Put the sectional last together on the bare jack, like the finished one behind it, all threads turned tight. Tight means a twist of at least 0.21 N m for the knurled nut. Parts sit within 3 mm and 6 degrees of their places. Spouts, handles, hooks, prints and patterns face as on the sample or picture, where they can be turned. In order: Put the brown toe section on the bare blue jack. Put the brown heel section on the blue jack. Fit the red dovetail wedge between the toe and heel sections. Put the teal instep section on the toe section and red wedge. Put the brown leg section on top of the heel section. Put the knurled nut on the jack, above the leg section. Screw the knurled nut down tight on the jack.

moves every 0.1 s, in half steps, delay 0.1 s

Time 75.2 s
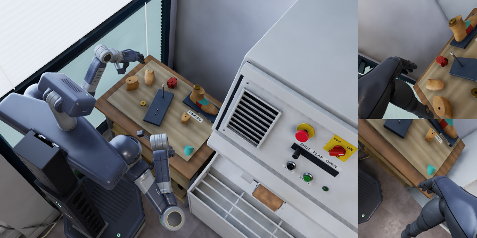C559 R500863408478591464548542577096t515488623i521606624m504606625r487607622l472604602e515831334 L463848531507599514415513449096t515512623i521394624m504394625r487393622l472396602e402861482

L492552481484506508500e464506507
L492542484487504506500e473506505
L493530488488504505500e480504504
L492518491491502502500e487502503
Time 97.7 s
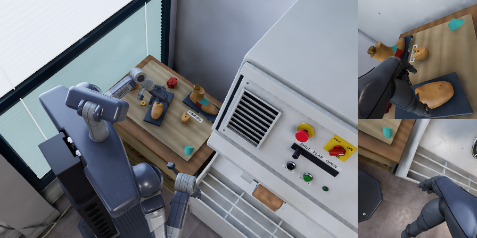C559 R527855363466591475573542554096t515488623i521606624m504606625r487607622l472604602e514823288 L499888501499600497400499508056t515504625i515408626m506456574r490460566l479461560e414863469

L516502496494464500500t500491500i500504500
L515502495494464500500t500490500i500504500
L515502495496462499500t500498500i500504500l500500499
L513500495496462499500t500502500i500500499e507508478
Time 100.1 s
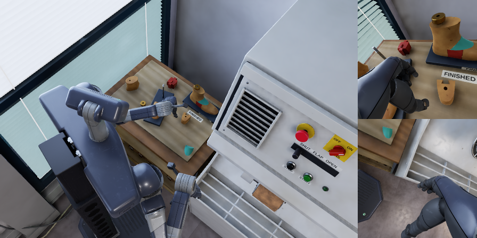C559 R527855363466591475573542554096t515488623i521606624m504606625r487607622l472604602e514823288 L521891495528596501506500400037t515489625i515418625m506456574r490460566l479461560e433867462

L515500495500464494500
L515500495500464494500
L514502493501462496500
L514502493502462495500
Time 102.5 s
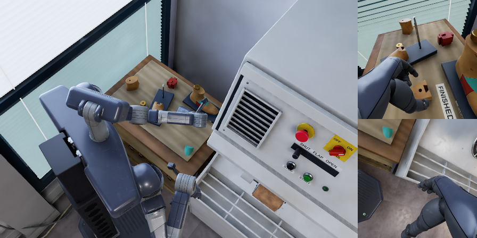C559 R527855363466591475573542554096t515488623i521606624m504606625r487607622l472604602e514823288 L535893491520591537588500453037t515489625i515418625m506456574r490460566l479461560e473850461

L497504499
L497512499
L497524499
L498534501
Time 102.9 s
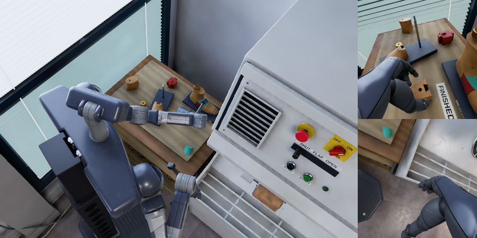C559 R527855363466591475573542554096t515488623i521606624m504606625r487607622l472604602e514823288 L535894491520591537588500453037t515489625i515418625m506456574r490460566l479461560e473851461

L498532501
L497526499t500495500i500504500
L496516499t500487500i500512500
L496506501i500512500
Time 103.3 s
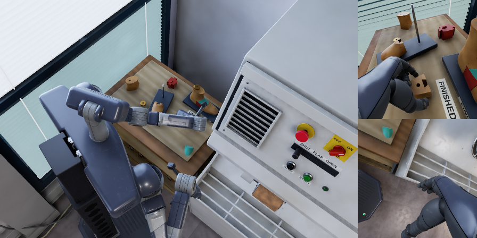C559 R527855363466591475573542554096t515488623i521606624m504606625r487607622l472604602e514823288 L535902490520591537588500453033t515486625i515420625m506456574r490460566l479461560e473851460

L498502501t500498499i500503499l500500499
L498500501t501492498i501508498m500500498r500499498l500499498
Lt501484496i502516496m500500497r500500497l501500497
Lt501481496i502519496m500500497r500500497l501499497
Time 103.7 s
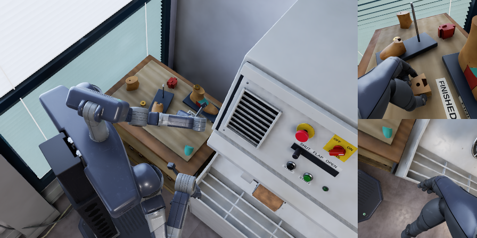C559 R527855363466591475573542554096t515488623i521606624m504606625r487607622l472604602e514823288 L535902491520591537588500453021t515478624i515428625m506456573r490460565l478461558e473851459

L498498501502500499500m500500497r500500497
Lt502481495i502518495m500500497r500500497l501499498
Lm500500497r500500497l500500498
Lm500500497r500500497l500500498
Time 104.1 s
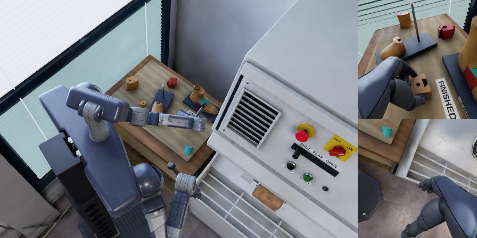C559 R527855363466591475573542554096t515488623i521606624m504606625r487607622l472604602e514823288 L535902491520591538588500453019t515477624i515430625m506456569r490460561l479460555e473851459

hold
Lm500500497r500499497l500499498
hold
L496496501500502500500m500500497l500499498
L492492503500508500500m500499498r500499499
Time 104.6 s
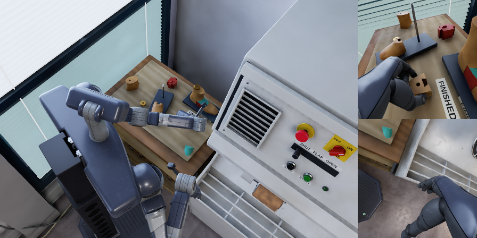C559 R527855363466591475573542554096t515488623i521606624m504606625r487607622l472604602e514823288 L535902491520591538588500453019t515477624i515429625m506456565r490459558l478459552e473851459

L488484509500520500500
L486476514500528500500
L482470515500534500500t501481495r499499499
L482466515500536500500
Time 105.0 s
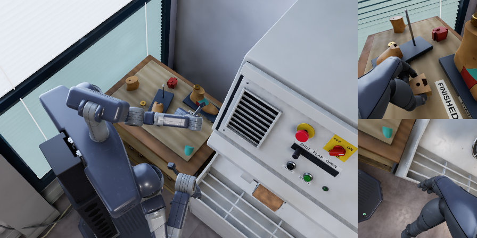C559 R527855363466591475573542554096t515488623i521606624m504606625r487607622l472604602e514823288 L534899492525591534581500441020t515477624i515429625m506455563r490458557l478459551e466855462

L482466515500536500500e446520522
L483468517500536500500e445516520
L483468517500536500500
L482466515500536500500
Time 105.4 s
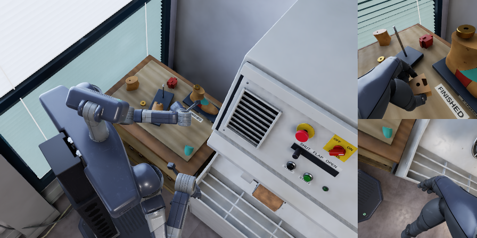C559 R527855363466591475573542554096t515488623i521606624m504606625r487607622l472604602e514823288 L531893495532591527564500423020t515477624i515429625m506455563r490458556l478459551e454860466

L483466517502536499500
L483468517502538499500
L485468516500538500500
L485466516500536500500
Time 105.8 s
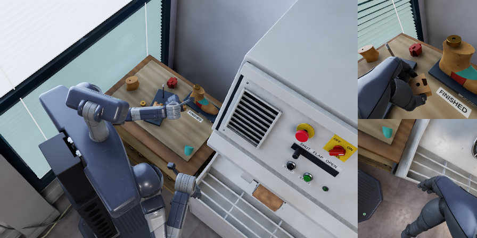C559 R527855363466591475573542554096t515488623i521606624m504606625r487607622l472604602e513823288 L527885499539591516536500407020t515477624i515429625m506455563r490458556l478459551e442864466

L483466517500536500500
L483468517500536500500
L485468516499536498500e468502501
L485466516499536498500e472500506
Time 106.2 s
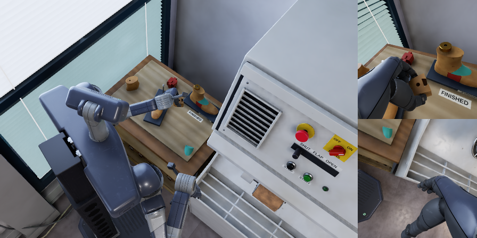C559 R527855363466591475573542554096t515488623i521606624m504606625r487607622l472604602e514823288 L524877502542591504509500400020t515477624i515429625m506455563r490458556l478459551e434866465

L485466516502538499500e477498508
L485466516502538499500
L485466516500536500500
L485466518500536500500
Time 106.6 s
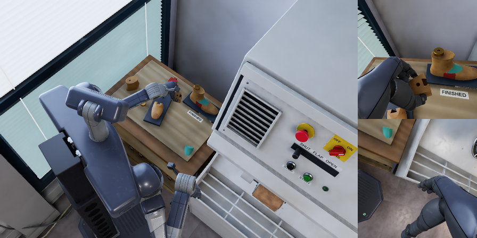C559 R527855363466591475573542554096t515488623i521606624m504606625r487607622l472604602e514823288 L521870505542590492480500402020t515477624i515429625m506455563r490458556l478459551e429865466

L485466518500536500500
L485468516500538500500
L485472516500538500500
L485478516500536500500
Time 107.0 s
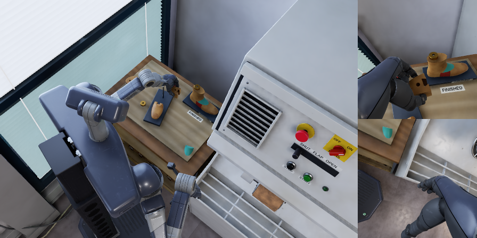C559 R527855363466591475573542554096t515488623i521606624m504606625r487607622l472604602e514823288 L518863508538591480453500412020t515477624i515429625m506455563r490458556l478459551e426862473

L486486516500536500500
L486492514500536500500
L486496514500536500500e485480529
L486500516499538498500
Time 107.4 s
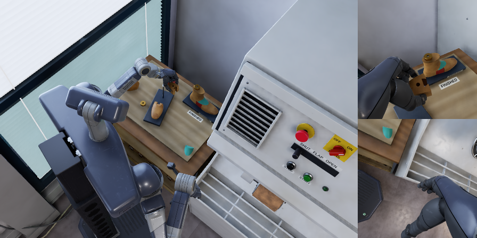C559 R527855363466591475573542554096t515488623i521606624m504606625r487607622l472604602e514823288 L515860511531591472433500426020t515477624i515429625m506455563r490458556l478459551e424859479

L486500516499538498500
L486498514500536500500
L486498514500536500500
L488498513500538500500
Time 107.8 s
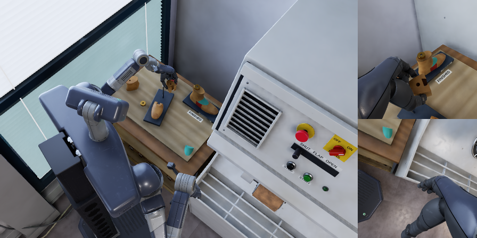C559 R527855363466591475573542554096t515488623i521606624m504606625r487607622l472604602e513823288 L512860515521591463413500451020t515477624i515429625m506455563r490458556l478459551e422854486

L488498515502536499500
L488498515502536499500
L488500513500536500500
L488500513500536500500
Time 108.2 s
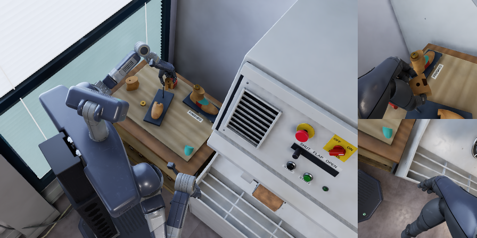C559 R527855363466591475573542554096t515488623i521606624m504606625r487607622l472604602e513823288 L509860518510591459403501478020t515477624i515429625m506455563r490458556l478459551e424848492

L488498513500538500500
L486498514500538500500
L488498513500536500500
L487498511500534500500
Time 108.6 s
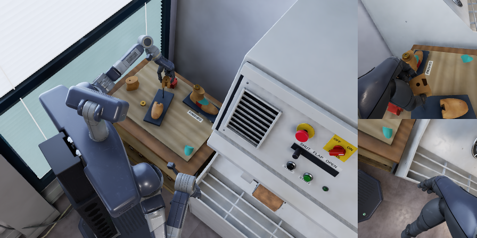C559 R527855363466591475573542554096t515488623i521606624m504606625r487607622l472604602e513823288 L506860521498590457400501507020t515477624i515429625m506455563r490458556l478459551e428840499

L489506510502532499500
L490512508502528499500
L493512505500518500500
L496510501500508500500
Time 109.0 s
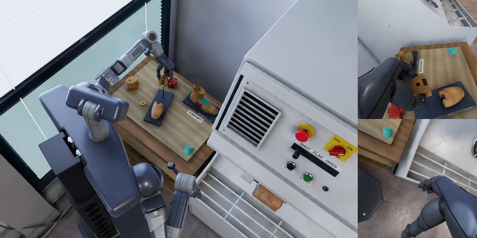C559 R527855363466591475573542554096t515488623i521606624m504606625r487607622l472604602e513823288 L504861524489591459404501528020t515477624i515429625m506455563r490458556l478459551e434834503

L498506501
hold
hold
hold
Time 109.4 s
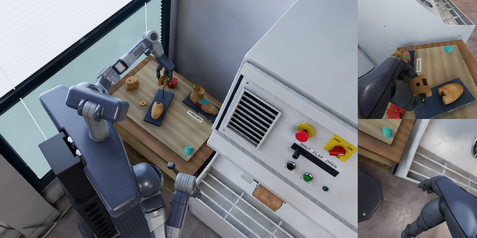C559 R527855363466591475573542554096t515488623i521606624m504606625r487607622l472604602e513823288 L503863525486591460406501534020t515477624i515429625m506455563r490458556l478459551e435833503

hold
hold
L499498496
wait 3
L499502498
L499506498
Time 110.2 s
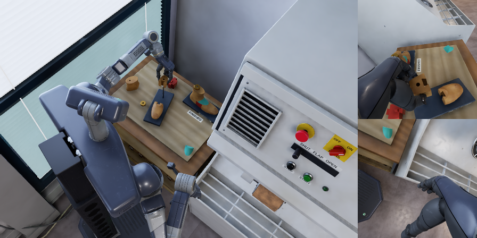C559 R527855363466591475573542554096t515488623i521606624m504606625r487607622l472604602e513823288 L503863524486591460406501534020t515477624i515429625m506455563r490458556l478459551e435833503

L497508499
L497506499
L499506498e494498502
L499506498
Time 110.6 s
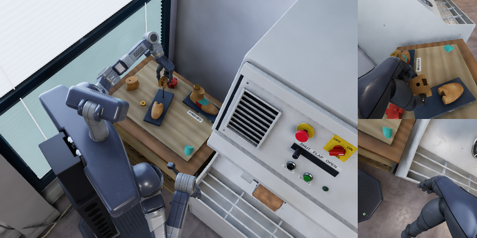C559 R527855363466591475573542554096t515488623i521606624m504606625r487607622l472604602e513823288 L503865524486591460406501534020t515477624i515429625m506455563r490458556l478459551e435834503

hold
hold
hold
L499504496504500501500
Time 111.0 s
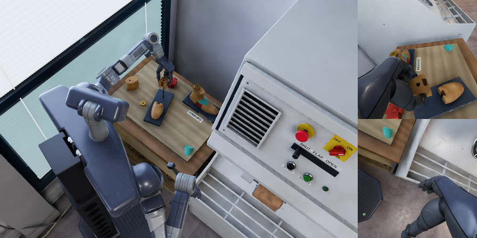C559 R527855363466591475573542554096t515488623i521606624m504606625r487607622l472604602e514823288 L503866524486591460406501534020t515477624i515430625m506455563r490458556l478459551e434833503

L500510494507500502500
L499516496
L499522498501500502500
L499534498498500501500
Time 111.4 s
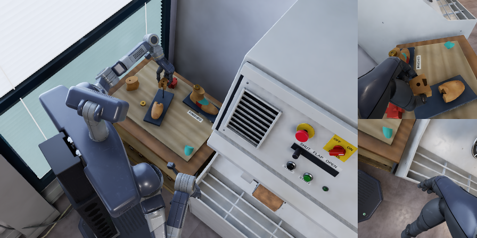C559 R527855363466591475573542554096t515488623i521606624m504606625r487607622l472604602e514823288 L503868524486592463406499534020t515477624i515430625m506455563r490458556l478459551e434835502

L498544501497500497500
L497560499497500497500
L497570499
L497574499
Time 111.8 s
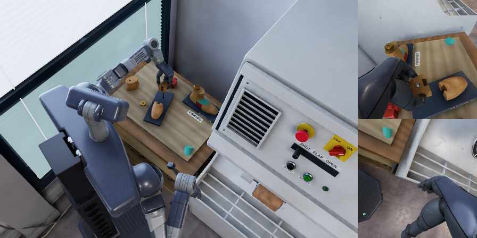C559 R527855363466591475573542554096t515488623i521606624m504606625r487607622l472604602e514823288 L503878524486591461406500534020t515477624i515430625m506455563r490458556l478459551e435837500

L497570499
L499558498
L499544498
L499526498
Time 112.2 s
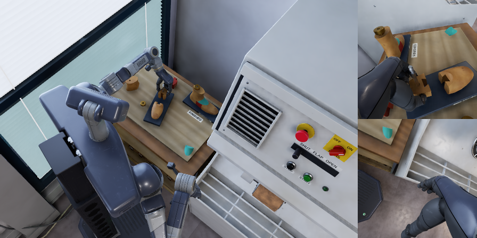C559 R527855363466591475573542554096t515488623i521606624m504606625r487607622l472604602e514823288 L503892524486591461406500534020t514477624i515430625m506455563r490458556l478459551e438840498

L497512499t502486497i502514497
Lt501495499i501505499
Lt500501500i500499500
Lt500502500i500498500
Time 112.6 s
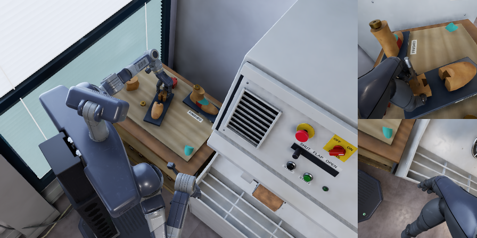C559 R527855363466591475573542554096t515488623i521606624m504606625r487607622l472604602e514823288 L503898524486591461406500534022t515478624i515428625m506455563r490458556l478459551e439840498

Lt500503500i500497500
Lt500504500i500497500
Lt500508500i500493500m500501505r500500503l500501502
Lm500502507r500501504l501502505
Lm500501507r500500505l500501504
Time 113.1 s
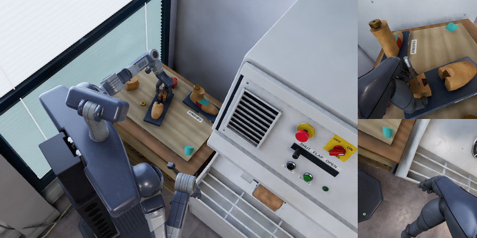C559 R527855363466591475573542554096t515488623i521606624m504606625r487607622l472604602e514823288 L503898524486591461406500534031t515485624i515422625m506456566r490458558l478459553e439840498

Li500498500m500500506r500500504
Lr500500503l500500502
hold
Lr500500502l501500502
Lm500500501
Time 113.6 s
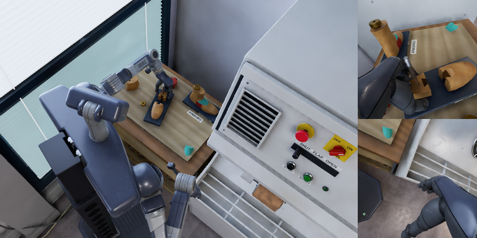C559 R527855363466591475573542554096t515488623i521606624m504606625r487607622l472604602e514823288 L503898524486591461406500534035t514488624i515419625m506457574r490458564l478460558e439840498

Ll501500502
Lr500501501
hold
Lr500501501l500501501
Le495486510
Le491478516
L498498501e491480516
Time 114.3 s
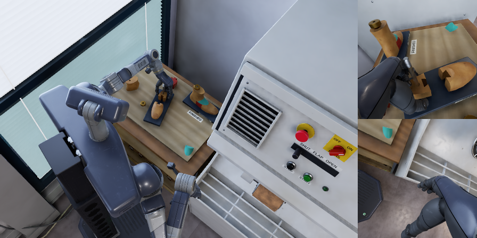C559 R527855363466591475573542554096t515488623i521606624m504606625r487607622l472604602e514823288 L503898524486591461406500534035t515488624i515419625m506457574r490459566l478461560e439839499

Le492482513
Le492480513
Le494480513
Le494480513
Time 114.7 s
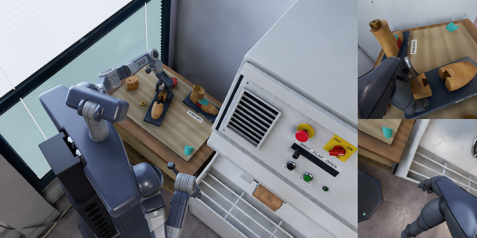C559 R527855363466591475573542554096t515488623i521606624m504606625r487607622l472604602e513823288 L503898524486591461406500534035t515488624i515419625m506457574r490460566l478461560e436834502

Le496480512
hold
hold
hold
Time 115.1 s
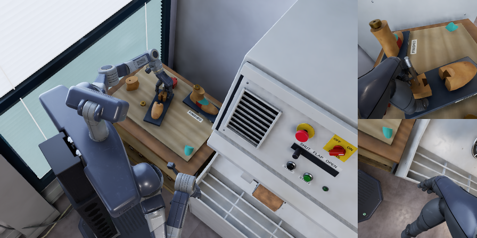C559 R527855363466591475573542554096t515488623i521606624m504606625r487607622l472604602e513823288 L503898524486591461406500534035t515488624i515419625m506457574r490460566l478461560e435831504

L500488500502500499500
L501474504508502497500
L505460515516504492500
L510454522524508489500t501504500i500496500
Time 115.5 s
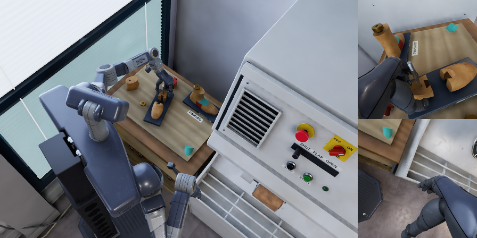C559 R527855363466591475573542554096t515488623i521606624m504606625r487607622l472604602e513823288 L504894525487593465406500535035t515488624i515419625m506457574r490460566l478461560e433830505

L513466525528510490500
L514486527530510489500
L513500529531510487500e488494502
L513502529533510484500e484498502
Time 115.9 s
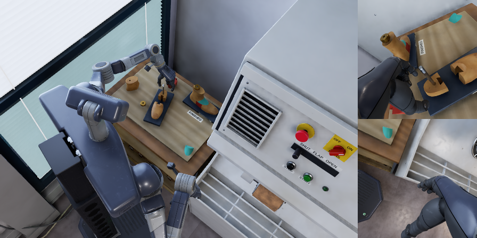C559 R527855363466591475573542554096t515488623i521606624m504606625r487607622l472604602e513823288 L507889532494599487409500542040t515491624i515415625m506457574r490460566l478461560e429828506

L513502529530510483500
L512502528530510483500
L513502529531510485500
L513504529530510483500
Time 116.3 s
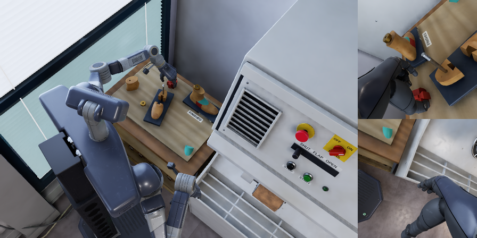C559 R527855363466591475573542554096t515488623i521606624m504606625r487607622l472604602e513823288 L510889539505600508412500548041t515491624i515415625m506457574r490460566l478461560e426829506

L512504528529510481500
L510504528529510481500
L510504526526510484500
L509502520521508486500
